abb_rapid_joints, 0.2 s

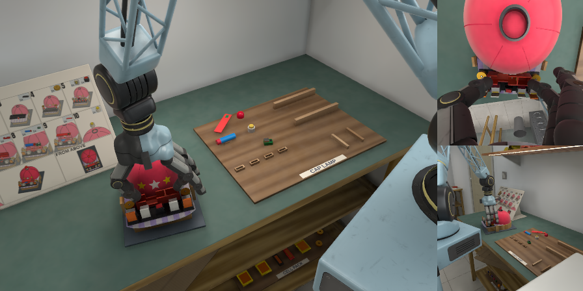R joints -49 35 -30 119 30 33 117, 569 229 98, 0 -1 -100, -50 -87 1, 72, tips 0 -48 173, 30 95 176, 0 47 177, -30 95 176. Torso joints 553. Camera 77 481 656, 56 -52 -64, -71 -70 -6
MoveAbsJ [-48.8,35.1,-29.7,119.4,30.4,33.3,117.5], vmax, fine, tool0;
g_MoveTo 72.1;
Set_thumb [0.0,-48.0,173.2];
Set_index [30.3,95.3,176.0];
Set_middle [0.0,47.3,176.8];
Set_ring [-30.3,95.2,176.2];
Set_torso [553.1];

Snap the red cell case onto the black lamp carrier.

MoveAbsJ [-49.0,34.6,-29.9,119.6,30.2,33.5,117.6], vmax, fine, tool0;
g_MoveTo 73.9;
Set_thumb [0.0,-49.0,174.3];
Set_index [30.3,95.8,175.7];
Set_middle [0.0,48.3,177.8];
Set_ring [-30.3,94.8,176.4];
